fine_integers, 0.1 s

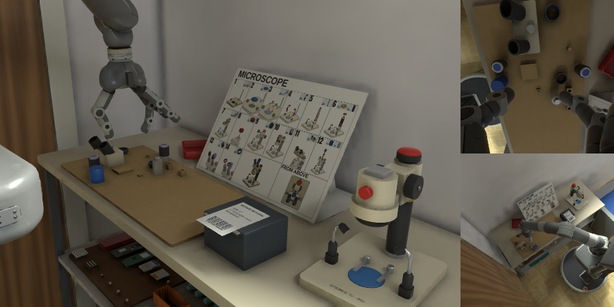R 566 363 130, 2 -1 -100, 97 -23 3, 73, tips 0 -49 175, 30 123 159, 0 47 178, -30 125 157. Base. Camera -58 -649 473, 66 67 -34, 71 -70 1
56570,36283,12964,24449,19312,175,7267,0,-4933,17543,3034,12306,15852,0,4664,17800,-3034,12468,15698,0,0,0

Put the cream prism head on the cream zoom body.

56582,41977,11572,23650,20350,308,7351,0,-4976,17542,3034,12504,15660,0,4696,17801,-3034,12411,15734,-8,1,-1
